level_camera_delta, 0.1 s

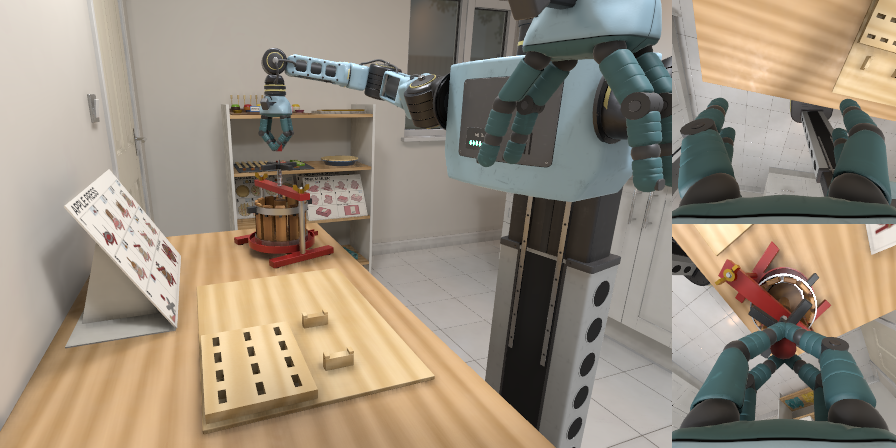R -167 117 1183, 0 100 -1, -98 0 20, 0, tips 20 -2 129, 19 4 130, -19 6 131, -19 -5 131. L 191 45 339, 0 100 0, -51 0 86, 112, tips 19 66 131, 19 -66 131, -19 -66 131, -19 66 131. Base. Camera 1212, 0 28 96, 100 0 0

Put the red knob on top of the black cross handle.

R501515510501501500500t499505497i500489494m500486493r500515493 L500500500 B500500500
